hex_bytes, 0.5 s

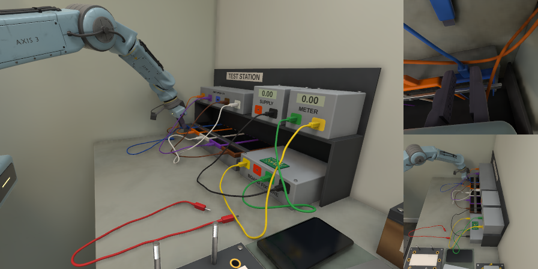R -81 216 873, 37 91 18, -44 0 90, 20. Base. Camera 275, 1 28 96, 100 -2 0

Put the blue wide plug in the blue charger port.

9ED80162F80A7FD81ABA7800800800
